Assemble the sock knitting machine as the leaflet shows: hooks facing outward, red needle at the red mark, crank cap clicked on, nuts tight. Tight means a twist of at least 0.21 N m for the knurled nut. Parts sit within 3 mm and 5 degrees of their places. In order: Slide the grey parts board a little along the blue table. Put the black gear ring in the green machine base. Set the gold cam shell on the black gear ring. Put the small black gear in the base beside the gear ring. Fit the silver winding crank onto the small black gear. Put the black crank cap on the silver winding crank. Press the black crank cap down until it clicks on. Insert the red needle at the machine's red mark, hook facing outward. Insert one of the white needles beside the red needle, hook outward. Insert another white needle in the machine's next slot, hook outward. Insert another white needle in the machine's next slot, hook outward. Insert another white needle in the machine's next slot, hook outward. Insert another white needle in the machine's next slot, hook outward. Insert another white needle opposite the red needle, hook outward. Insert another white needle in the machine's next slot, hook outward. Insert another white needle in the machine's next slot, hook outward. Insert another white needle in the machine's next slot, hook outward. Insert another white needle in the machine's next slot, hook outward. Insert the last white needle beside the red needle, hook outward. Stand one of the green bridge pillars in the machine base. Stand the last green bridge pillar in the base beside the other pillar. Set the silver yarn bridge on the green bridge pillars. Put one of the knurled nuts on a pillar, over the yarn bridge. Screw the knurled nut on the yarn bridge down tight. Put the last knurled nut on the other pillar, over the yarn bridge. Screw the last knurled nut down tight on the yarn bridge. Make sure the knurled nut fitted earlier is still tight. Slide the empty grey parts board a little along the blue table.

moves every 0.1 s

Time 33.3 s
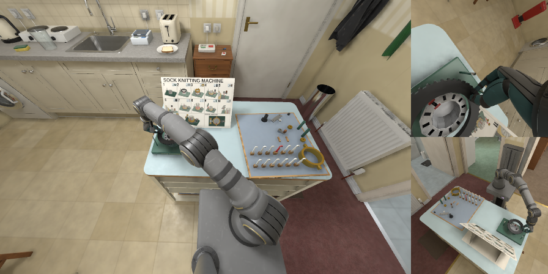C554 R437644364544587521410543509004t513528604i513550605m506538553e496582301

hold
R502499500
hold
hold
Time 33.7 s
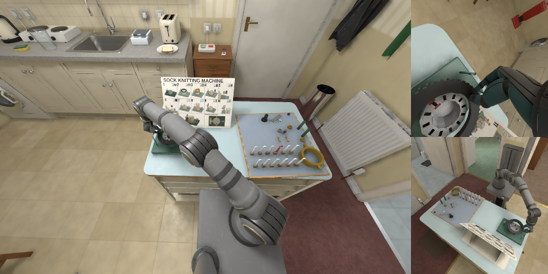C554 R438644364544587521410544509004t513528604i513550605m506538553e496582301

hold
hold
R501500501501499500500
R501503502502498500500
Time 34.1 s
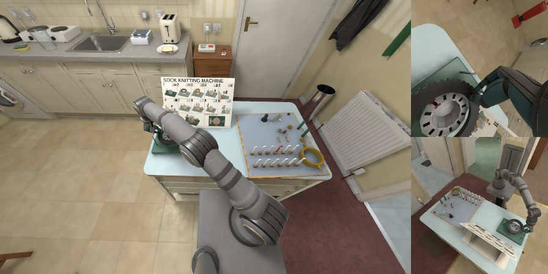C554 R438644364544587522410543509004t513528604i513550605m506538553e496582301

R502505503502497500500
R502506503502497501500
R502505503
R501504501
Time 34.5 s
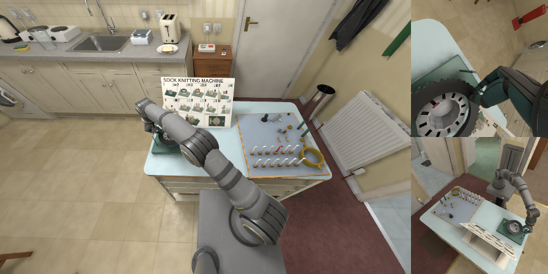C554 R438646365543587525410543507004t513528604i513550605m506538553e497581301

R501504500501499500500
R501504500
R501503500
R501503500
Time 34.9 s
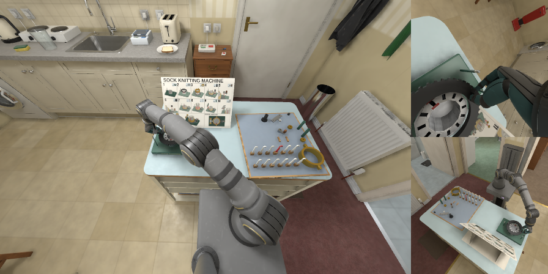C554 R438648366543587526410542506004t513528604i513550605m506538553e497581301

R501505500
R501505500
R501504500
hold
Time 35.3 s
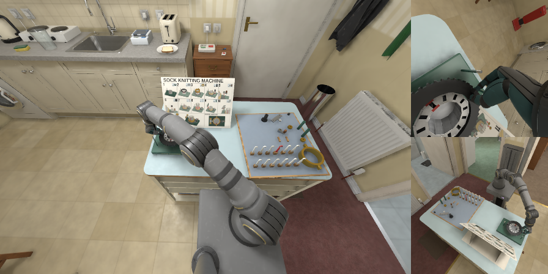C554 R438650366543587526410542506004t513528604i513550605m506538553e496582301

hold
hold
R501507500
R501516500
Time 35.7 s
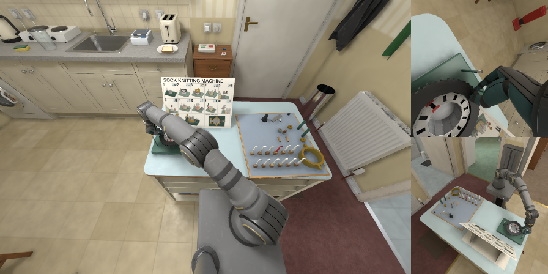C554 R438650366542587526410542507004t513528604i513550605m506538553e496582301

R501525500
R501528500
R501525500
R501519500
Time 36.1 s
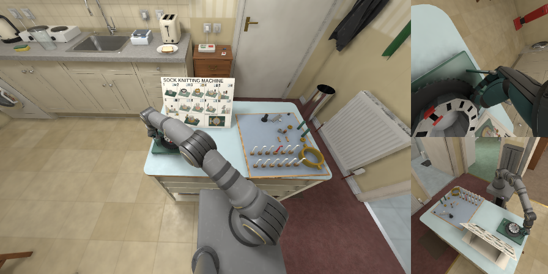C554 R438659366543587526410542507004t513528604i513550605m506538553e495585302

R501512499
hold
hold
hold
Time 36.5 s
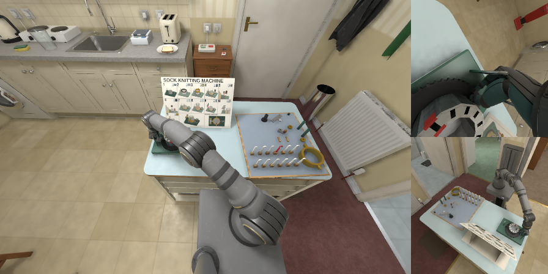C554 R438662366543587526410542507004t513528604i513550605m506538553e495586302

hold
Rt500505498i501494498
Rt501500500i500499500
Rt500499500i500501500
Rt500499500i500502500
Rt500499500
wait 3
R501492501
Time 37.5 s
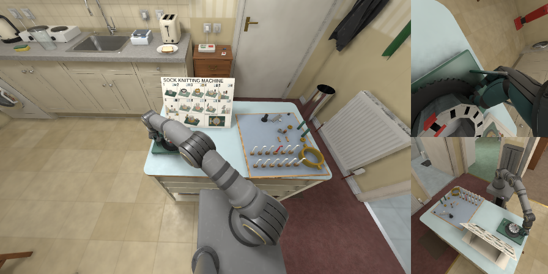C554 R438662365543587526410543506007t514525604i513552605m506538553e495586302

R501479501t499499500
R501467501
R501462500
R501469499i500501500m500500501
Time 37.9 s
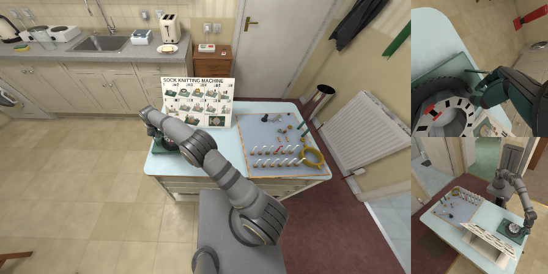C554 R438654366543587526410542506008t513525604i513552605m506538553e496583302

R501480500m500499502
R501491500m500500504
Ri499501500m500499506
Rm500500503
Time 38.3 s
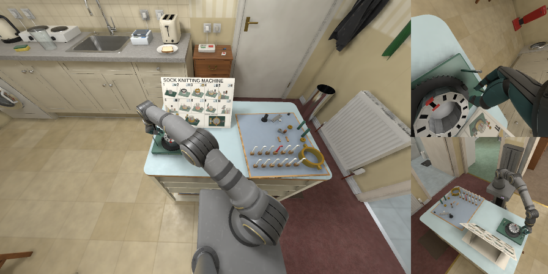C554 R438649366543587526410543506008t513525604i513554605m506537557e497582301

Rm500498504
Ri500501500m500500501
Rt500496501i500506501m500500504
Rt500486502i500517502m499502517
Rt500474501i502524501m498517537
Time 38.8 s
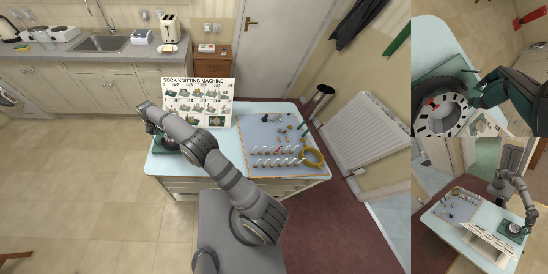C554 R438649366543587526410543506022t513516606i513566607m505536571e497582301

Rt500471498i504526498m497544540
Rt500478497i504518497m498546526
Ri503510498m500535508
Rm501517500
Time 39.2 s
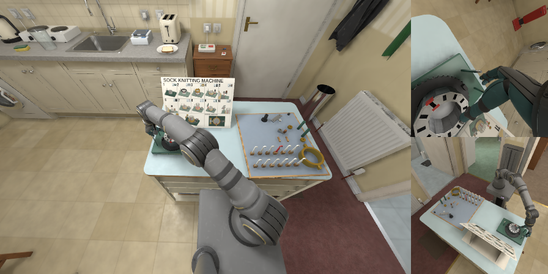C554 R438649366543587526410543506081t513490603i517589604m503585606e497582301

R501499500
hold
R501497500t500502501i500497501m500497500
R504489500499501500500t500508501i500492501m500491500
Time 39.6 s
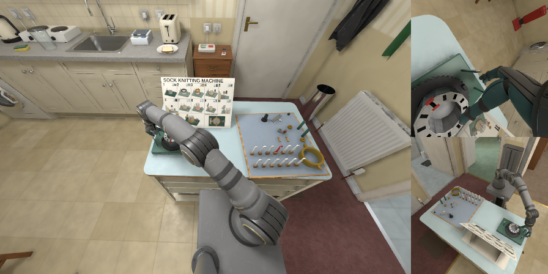C554 R438649366543587526410543506081t513490604i517586605m504587605e497581301

R510478500499503500500t500511501i500489500m500488500
R527469498499509501500t500511501m500488500e512469489
R545466497499515501500t500509500i501495498m500488500
R564471496498521501500t500506499i501493499m500488500
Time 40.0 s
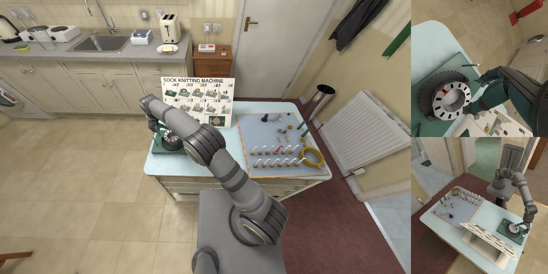C554 R447640365544587521410542515056t513504606i518574605m504571605e500573298

R576480495497525501500t500504498i500488500m500488500
R583490495497528501500t500508499i500487500m500489500
R585496494497529501500t500511500i500490500m500495500
R586500494497529501500t500512500i500495500m500497500
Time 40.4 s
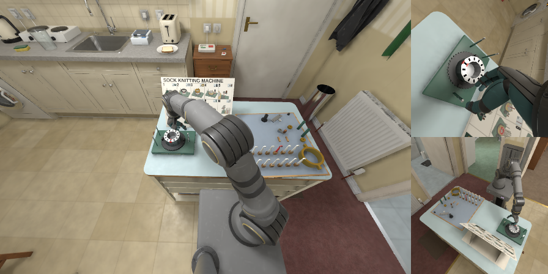C554 R473636363546588504418541541034t513513604i518560605m504560605e512559291

R587503494497529501500t500502500i500499500m500498500
R587504494497529501500t500505499i500495499m500496499
R587505494497529501500t500503500i500499500m500499500
R586504494497528502500t500503500i500499500m500499500
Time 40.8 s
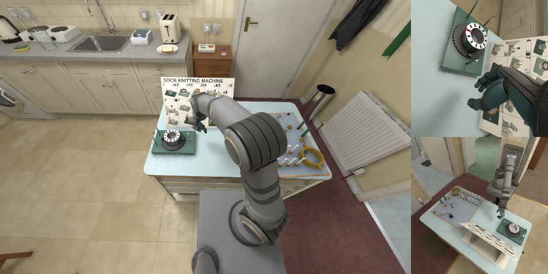C554 R500638360543589487434541563026t513519604i518558605m504557605e522551286

R586505494498528502500t501507499i500496499m500499499
R586504494498528502500t500501500i500500501m500501500
R587504493498529502500i500502500
R587504493498529502500e516496496
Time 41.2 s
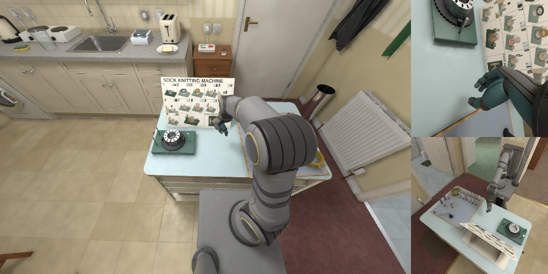C554 R528639357534590472457541580024t513521604i518558605m504558605e531548283

R587505493499529503500i500501500
R586505494499528503500
R586505494500528503500
R587505493500528502500
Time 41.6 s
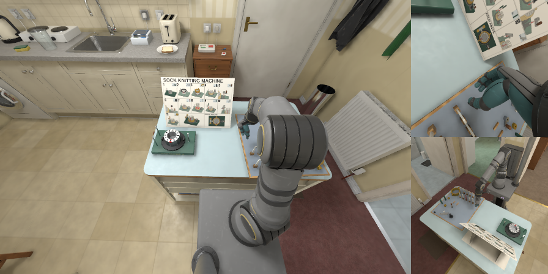C554 R555641355520591463483540590025t513520604i518558605m504558605e535548283

R587504492500528502500
R587504492500528502500
R587504493500528502500
R587505493501529502500
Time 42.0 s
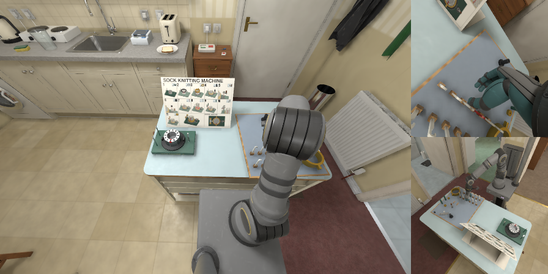C554 R583642352505591459511541591025t513520604i518558605m504558605e540551290

R587505492501529502500e524520533
R587505491501528502500
R587505491502528502500
R587505492502528502500
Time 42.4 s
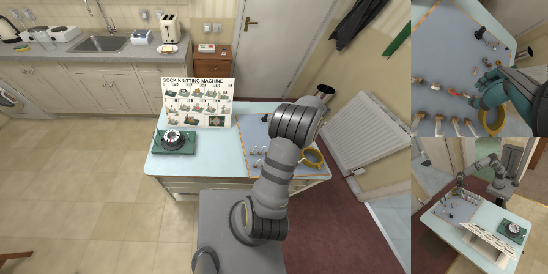C554 R611644349489591461538540583025t513520604i518558605m504558605e550558301

R587505491502528502500
R586507491502528502500
R584511491503528501500
R580519491503527501500
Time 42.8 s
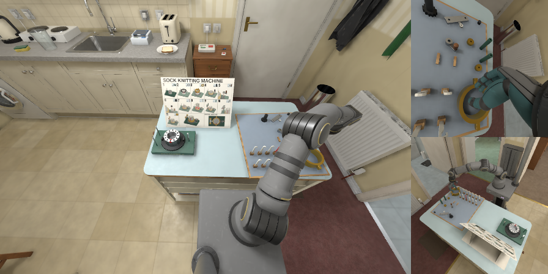C554 R638646347475592469561540568025t513520604i518558605m504558605e566570307

R572527492503524501500
R553533494502518500500
R532535497502511500500
R515525499
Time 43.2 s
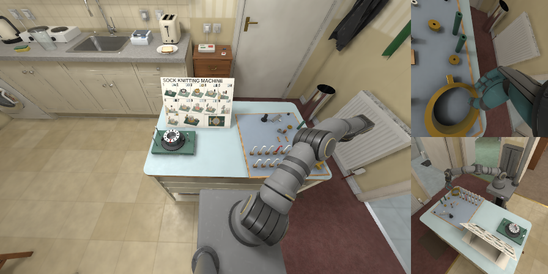C554 R654657345468592476573540556025t513520604i518558605m504558605e581587307

R505514501
hold
R500501501
hold
hold
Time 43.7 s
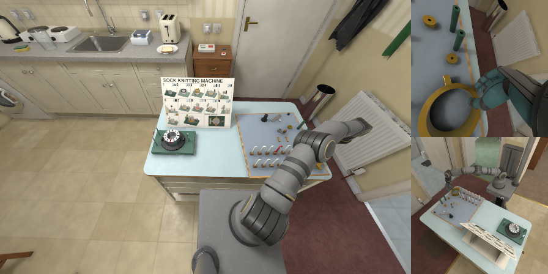C554 R655659345469592477573539555025t513520604i518558605m504558605e583589307

R499505502500501500500
R498510504500502500500
R498515504
R498515503
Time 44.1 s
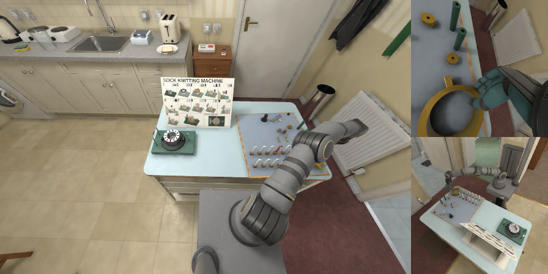C554 R655662346468592477574539554025t513520604i518558605m504558605e583590307

R499511501
hold
R500502500
hold
hold
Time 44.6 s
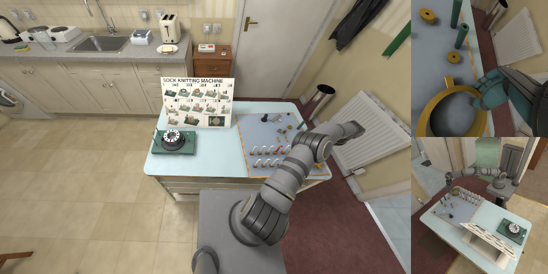C554 R655664346468592477574539554025t513520604i518558605m504558605e583592308

hold
hold
hold
R499500500
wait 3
Rt500502500i500497500m500497500
Rt500504500i500495500m500495500
Rt500504500i500495500
Rt500504500i500495500m500495500
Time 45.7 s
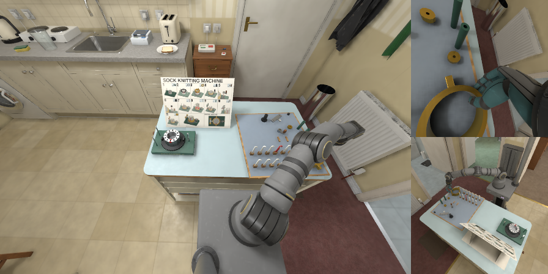C554 R655664346468592477574539554018t513523604i518554605m504554605e583591308

Rt500503500i500495500m500495500
Rt500503500i500495500m500495500
Rt500504500i500494500m500495500
Ri500500499m500501500
